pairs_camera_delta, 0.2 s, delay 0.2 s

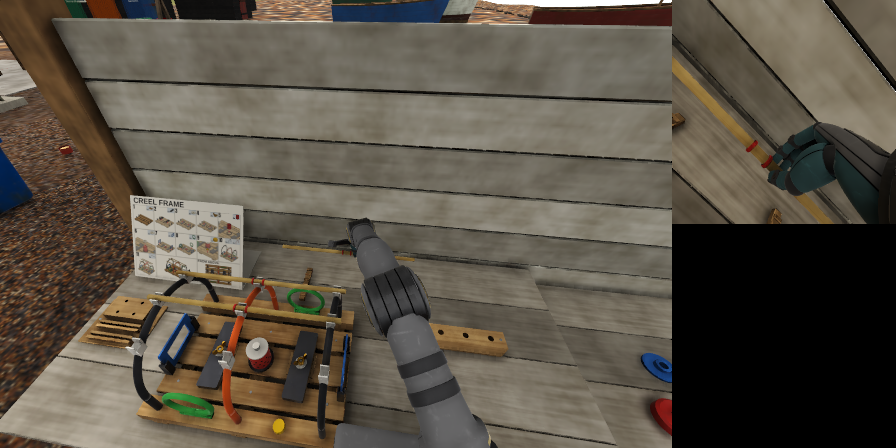R 65 94 913, -1 76 65, 14 -64 75, 7, tips 13 30 104, 20 49 105, 5 49 105. Base. Camera 817, 0 -76 -65

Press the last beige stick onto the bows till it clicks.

position x=-38 y=-34 z=-107 rotation rx=-0.2 ry=+0.0 rz=+0.0 grip=-7 thumb thumb_x=+1 thumb_y=+14 thumb_z=-5 index index_x=-1 index_y=-7 index_z=-2 middle middle_x=+0 middle_y=-7 middle_z=-3 | base forward=+0 left=+0 turn_left=+0.0
